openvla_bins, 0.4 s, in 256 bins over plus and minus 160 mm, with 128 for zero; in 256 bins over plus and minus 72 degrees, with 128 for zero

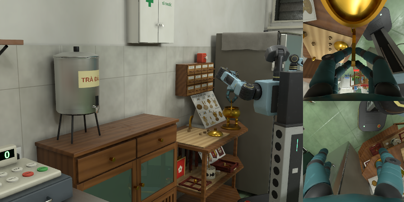R 1089 -108 2504, -1 99 16, -93 6 -36, 112, tips 19 -66 131, 19 66 131, -19 66 131, -19 -66 131. L 646 -2 2600, -13 96 -26, 96 5 -29, 2, tips 19 9 130, 19 -9 131, -19 -10 131, -19 10 131. Base. Camera 676, 0 -99 -17

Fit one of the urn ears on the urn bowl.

128 128 128 128 128 128 255 128 128 128 128 128 128 128 128 128 128 128 128 126 131 129 129 128 128 0 128 128 128 128 128 128 128 128 128 128 128 128 128 128 128
